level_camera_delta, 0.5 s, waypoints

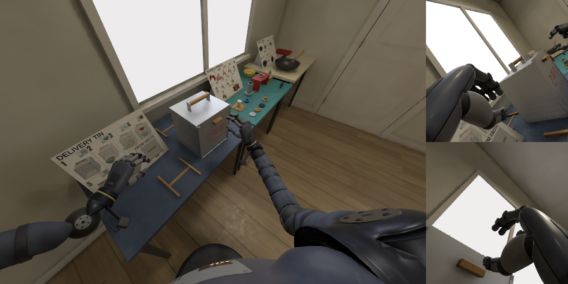R 78 458 542, -72 -4 69, 2 -100 -3, 49, tips 15 15 125, 24 79 126, 6 79 125, -10 40 66, -21 39 59. L -256 461 293, 25 64 73, -21 77 -60, 22, tips 15 -28 124, 21 -66 125, 4 -65 125, -13 -65 121, -27 -67 109. Base. Head -16 48. Camera 733, 0 74 67, 100 0 0

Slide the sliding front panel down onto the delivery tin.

R524467477500500501501t500500500i500500500m500500500r500500500l500500499 L500500500500500500501t500500500m500500500r500500500l500500500 B500500500 E500500
